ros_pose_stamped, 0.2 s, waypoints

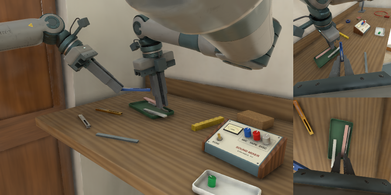R 743 -331 40, 9 -19 -98, 50 -84 21, 11. L 689 -190 110, -7 -74 -67, -100 9 0, 13. Camera -44 -266 292, 96 -2 -28, -2 -100 0
right_pose: {position: {x: 0.7432, y: -0.3308, z: 0.0401}, orientation: {x: 0.959, y: 0.262, z: 0.017, w: 0.104}}
right_gripper: {position: 0.0110}
left_pose: {position: {x: 0.6893, y: -0.1900, z: 0.1097}, orientation: {x: 0.617, y: -0.674, z: 0.273, w: 0.301}}
left_gripper: {position: 0.0134}

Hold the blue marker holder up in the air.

right_pose: {position: {x: 0.7437, y: -0.3295, z: 0.0387}, orientation: {x: 0.959, y: 0.262, z: 0.021, w: 0.103}}
right_gripper: {position: 0.0000}
left_pose: {position: {x: 0.6893, y: -0.1905, z: 0.1097}, orientation: {x: 0.617, y: -0.674, z: 0.273, w: 0.301}}
left_gripper: {position: 0.0005}
